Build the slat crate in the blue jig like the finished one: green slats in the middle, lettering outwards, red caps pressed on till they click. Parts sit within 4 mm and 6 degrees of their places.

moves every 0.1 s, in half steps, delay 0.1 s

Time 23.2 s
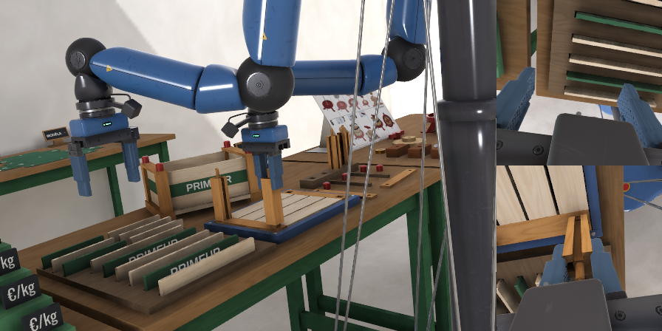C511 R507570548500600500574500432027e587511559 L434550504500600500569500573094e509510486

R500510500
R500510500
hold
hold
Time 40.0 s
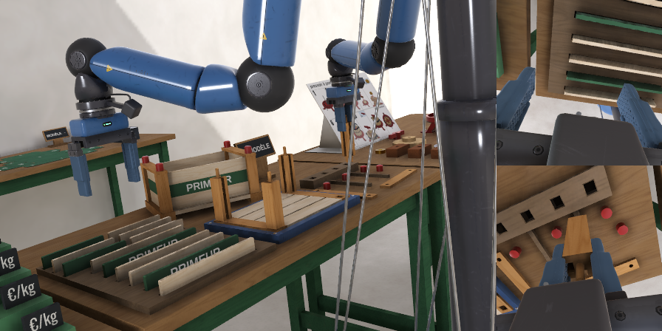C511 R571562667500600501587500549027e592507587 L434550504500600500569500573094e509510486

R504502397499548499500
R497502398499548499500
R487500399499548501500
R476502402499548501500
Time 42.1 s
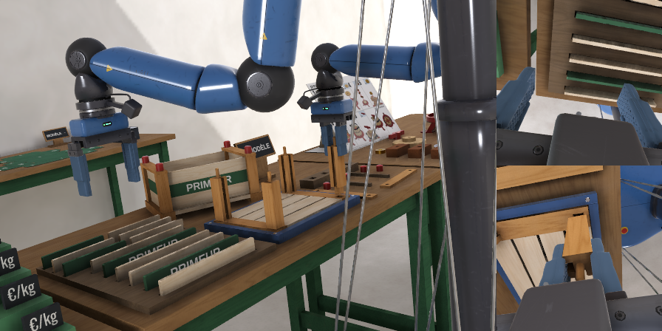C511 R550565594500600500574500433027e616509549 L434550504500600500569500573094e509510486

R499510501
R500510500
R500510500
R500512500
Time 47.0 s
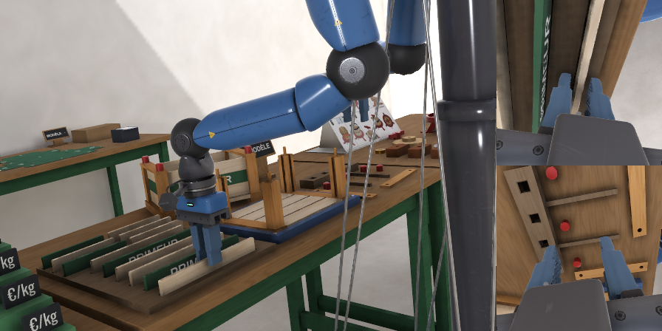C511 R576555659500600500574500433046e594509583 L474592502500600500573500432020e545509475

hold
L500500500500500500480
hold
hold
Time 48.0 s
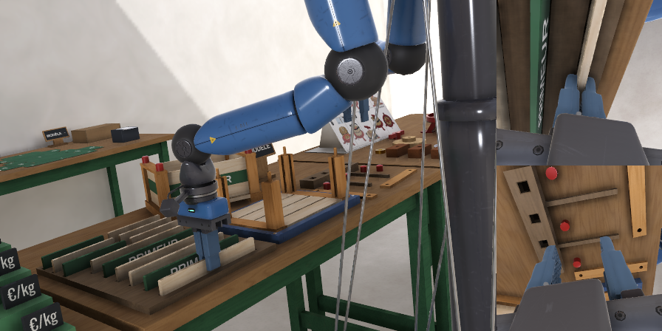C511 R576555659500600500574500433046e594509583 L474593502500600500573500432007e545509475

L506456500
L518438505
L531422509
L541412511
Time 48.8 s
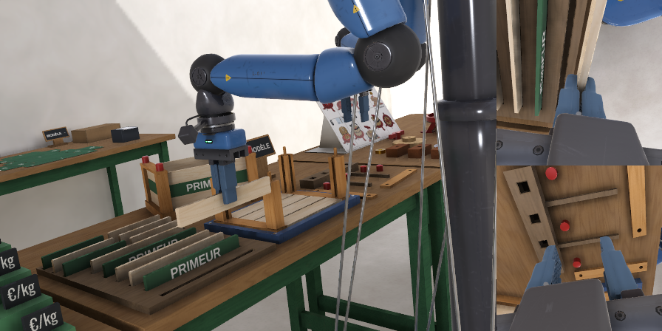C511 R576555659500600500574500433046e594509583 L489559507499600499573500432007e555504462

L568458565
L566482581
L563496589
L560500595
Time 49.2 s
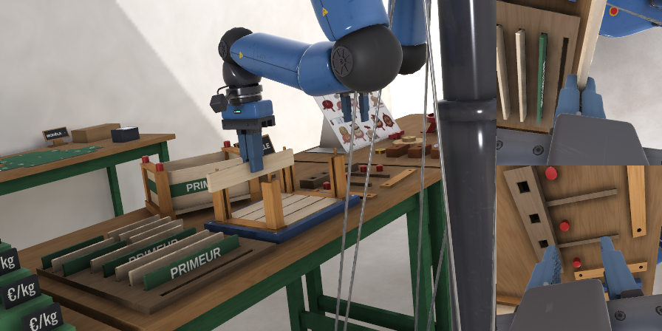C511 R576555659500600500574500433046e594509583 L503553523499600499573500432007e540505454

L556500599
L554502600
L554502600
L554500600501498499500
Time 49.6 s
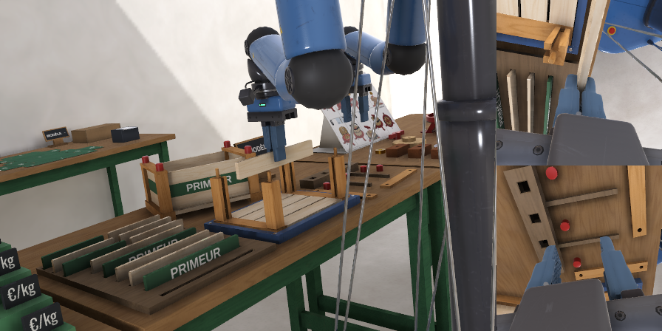C511 R576555659500600500574500433046e594509583 L515553545499600499573500432007e527510468

L553500599
L550500596
L546500589
L534508565
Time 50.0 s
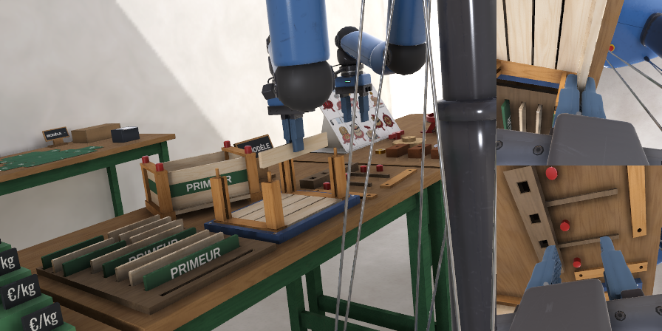C511 R576555659500600500574500433046e594509583 L526553566500600499574500432007e525511488

L520514539
L510510516
hold
hold
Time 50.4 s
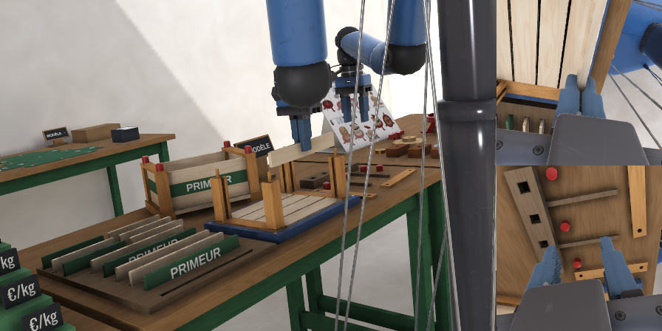C511 R576555659500600500574500433046e594509583 L529556571500600500574500432007e525511492

hold
L500504503
L500510503501500499500
L501512501503500497500
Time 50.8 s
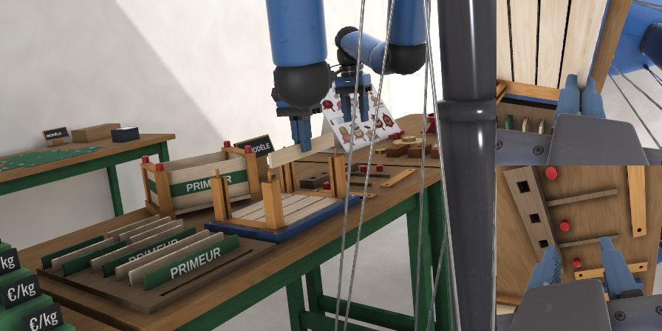C511 R576555659500600500574500433046e594509583 L529557571500600500574500432007e525511492

L501514499503500497500
L500516497503500497500
L499516499
L500516500
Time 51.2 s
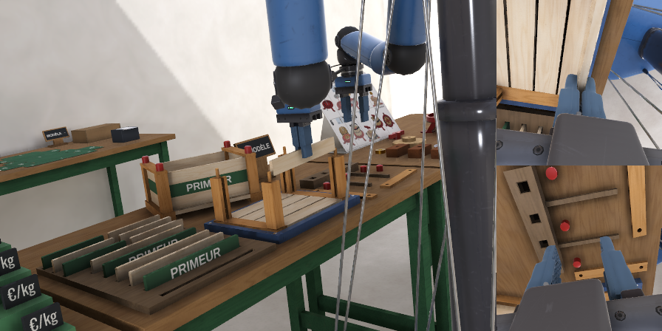C511 R576555659500600500574500433046e594509583 L529560571502600502574500433007e525511490

L500514500
L499510499
L499506499
L497502497
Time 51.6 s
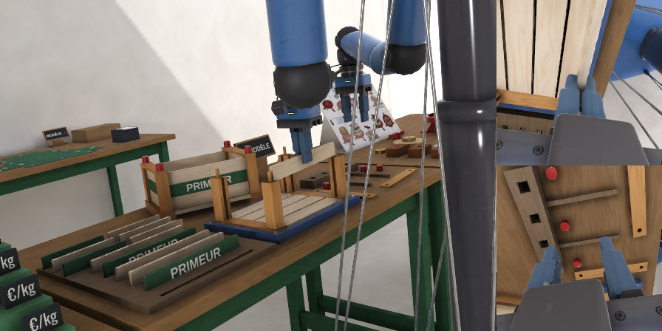C511 R576555659500600500574500433046e594509583 L529563571502600502574500433007e525511490

L497502497
L499504499
L500508500497500503500
L500510500496500504500
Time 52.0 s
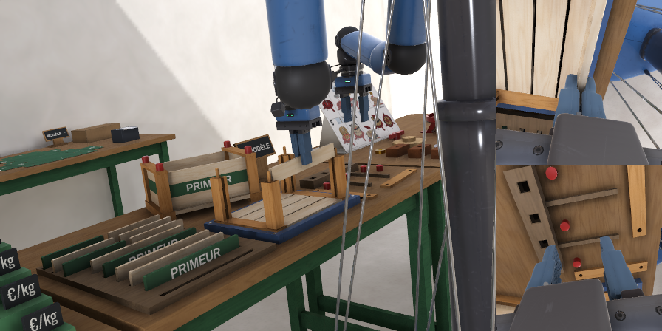C511 R576555659500600500574500433046e594509583 L528564571501600501574500433007e525511490

L501512501497500503500
L501508501499500501500
hold
hold
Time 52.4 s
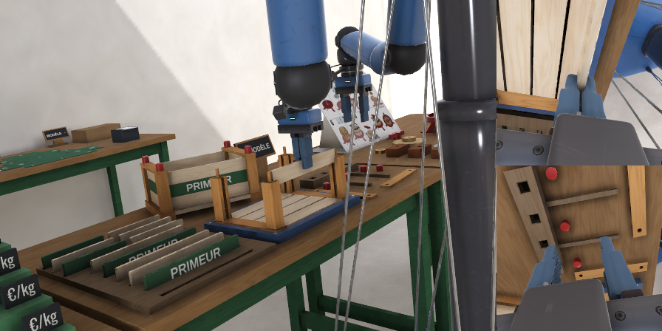C511 R576555659500600500574500433046e594509583 L528566571500600500574500432007e525511491

L501522499
L503544500
L501556501
L499562501
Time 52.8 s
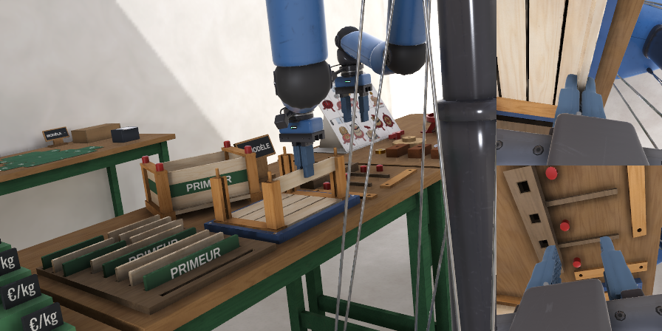C511 R576555659500600500574500433046e594509583 L529574571500600499574500432007e525511491

L500564500
L500558500
L500544497
L499528499
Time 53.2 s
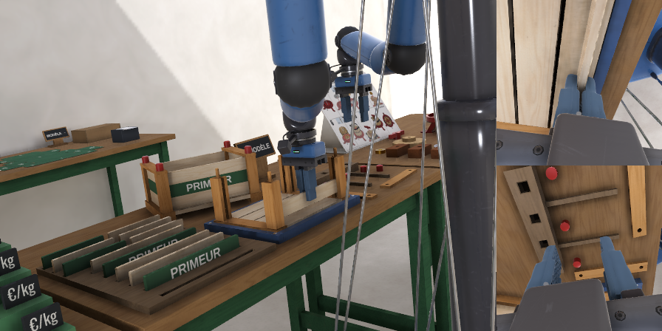C511 R576555659500600500574500433046e594509583 L529587571500600500574500433007e525511493

L500512500
hold
hold
L500502500500500500527
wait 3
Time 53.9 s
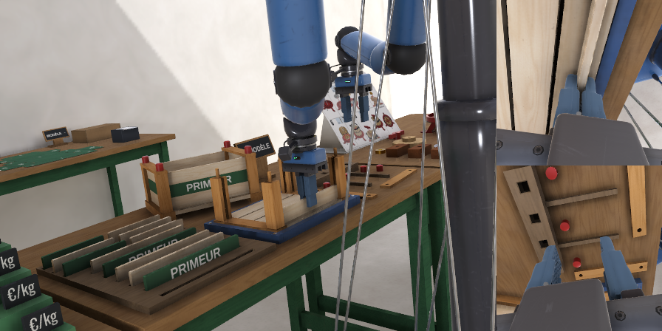C511 R576555659500600500574500433046e594509583 L528588571500600500574500432007e525511493

hold
hold
hold
hold
L500486500
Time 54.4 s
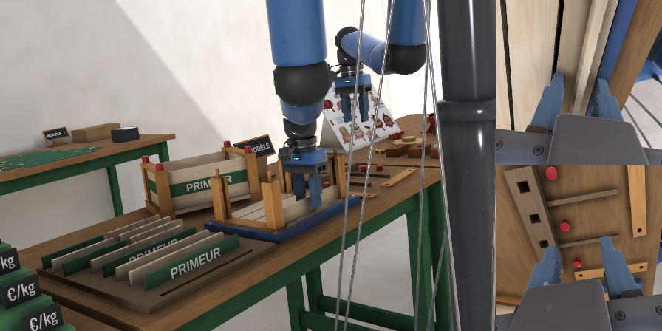C511 R576555659500600500574500433046e594509583 L528589571500600500574500432034e525511493

L500464500
L480450500
L446446499
L422444499
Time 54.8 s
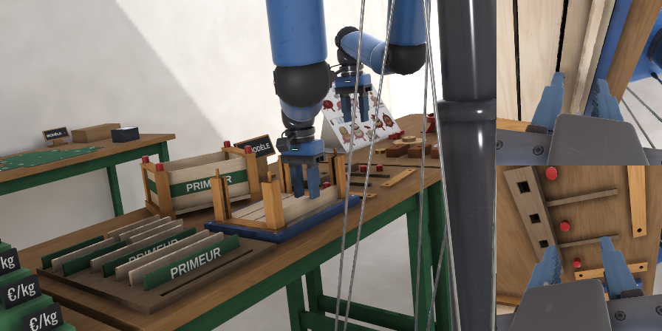C511 R576555659500600500574500433046e594509583 L525580571500600500574500432034e525511491

L412444501
L409444501
L410446498
L411456485
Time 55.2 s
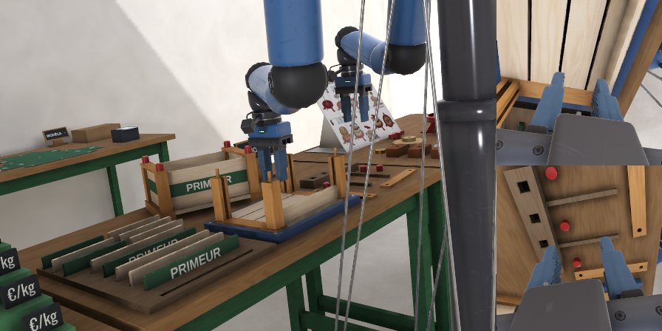C511 R576555659500600500574500433046e594509583 L505568571500600500574500433034e522511493

L413470464
L422486439
L437504419
L453516407
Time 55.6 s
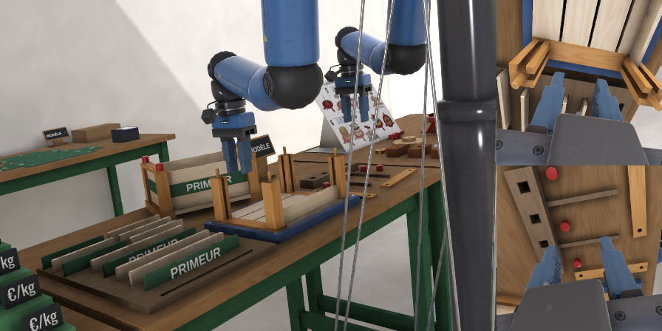C511 R576555660500600500574500433046e594509583 L487562561500600500574500433034e522511488

L466522403
L471526400
L474528400
L474528403499502501500
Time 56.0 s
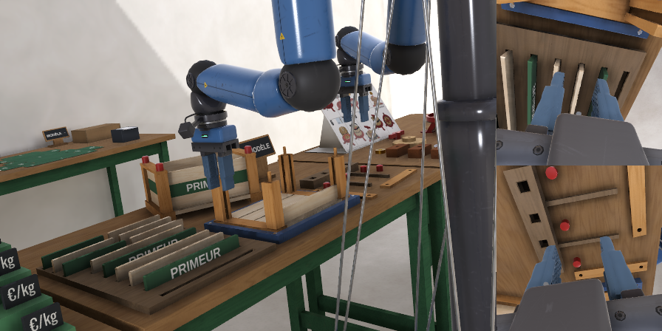C511 R576555659500600500574500433046e594509583 L479567539500600500574500433034e531511476

L475526407
L479522423
L486516444
L492508466
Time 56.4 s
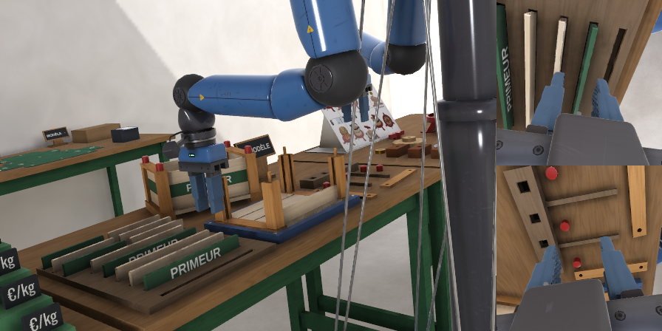C511 R576555659500600500574500433046e594509583 L474572521500600500573500432034e539510473

L498504486
hold
L499500501500500500500
hold
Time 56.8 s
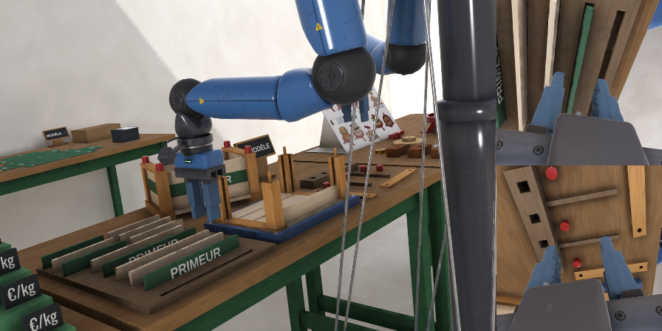C511 R576555659500600500574500433046e594509583 L474573518500600500573500432034e540510473

hold
L490516487
L479534475
L470548468
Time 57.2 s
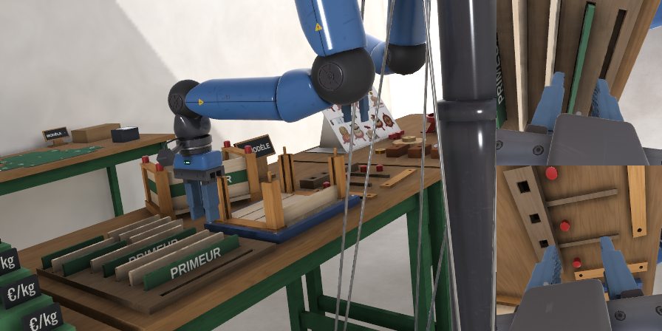C511 R576555659500600500574500433046e594509583 L472576516500600500573500432034e539510474

L467556465500500500487
L477552473
L488544487
L496538496
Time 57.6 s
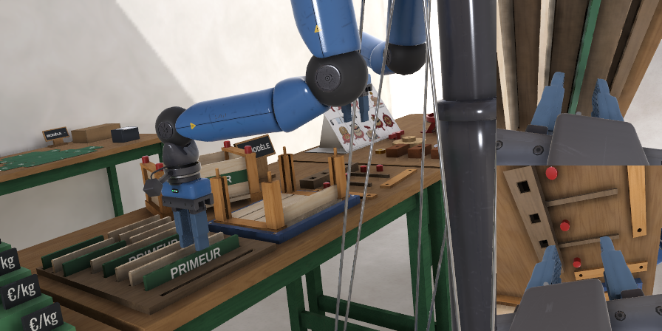C511 R576555659500600500574500433046e594509583 L466587510501600500573500432023e536511478

L500530497
L501516499
hold
L500500500
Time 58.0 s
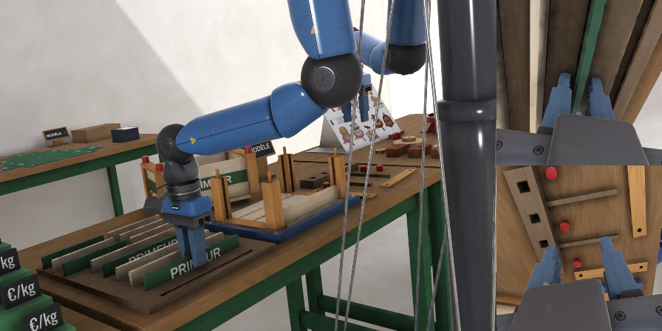C511 R576555659500600500574500433046e594509583 L466593509500600500573500432021e536511478

L500500500500500500479
hold
hold
hold
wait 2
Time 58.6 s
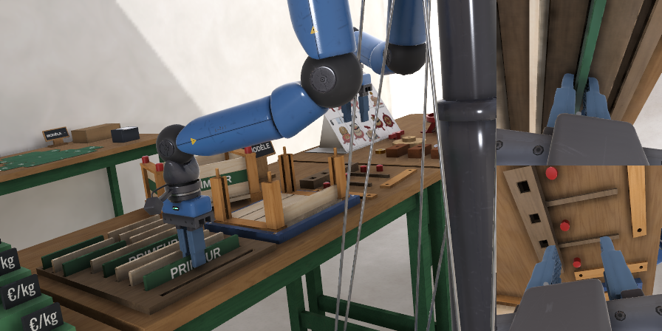C511 R576555659500600500574500433046e594509583 L466593509500600500573500432007e536511478

hold
hold
L499480501
L500456506
L504438518
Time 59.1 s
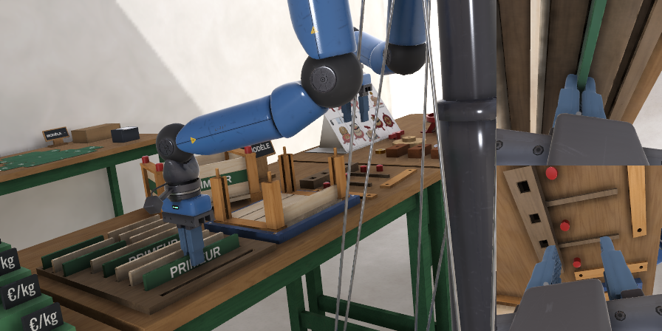C511 R576555659500600500574500433046e594509583 L466590510500600500573500432007e536511477

L506426533
L506414541
L507406545
L511406550
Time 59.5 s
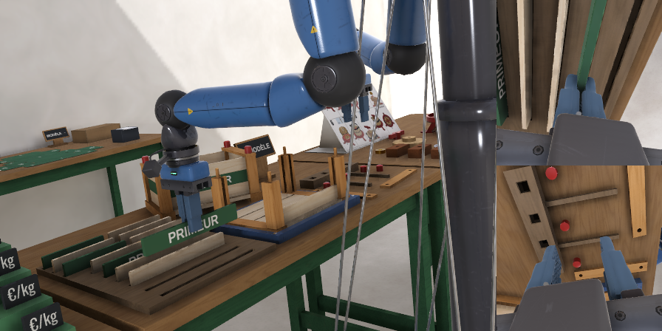C511 R576555659500600500574500433046e594509583 L467572517500600500573500432007e535511476

L520414556
L539436565
L559462574
L572482575
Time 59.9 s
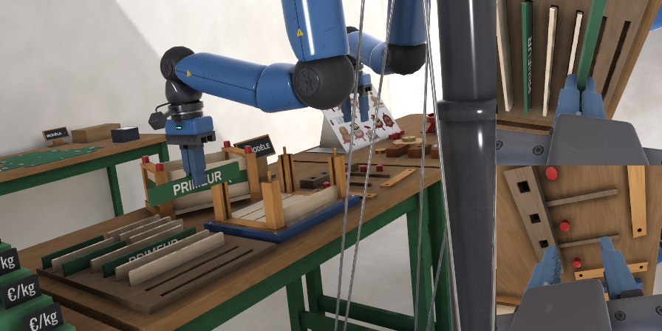C511 R576555659500600500574500433046e594509583 L474556530500600500573500432007e531511477

L580494573
L585500569
L589502564
L590502563
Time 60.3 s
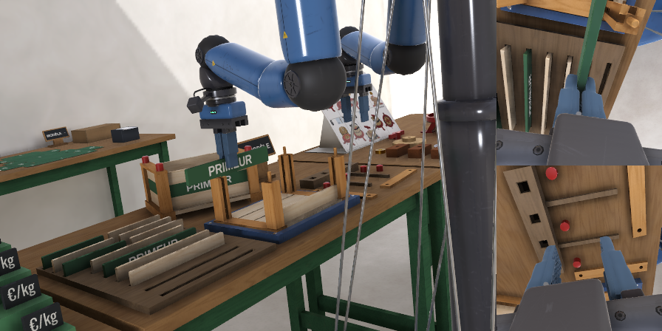C511 R576555659500600500574500433046e594509583 L489554544499600499573500432007e528511477

L592502562
L592502562
L590502560
L586500559
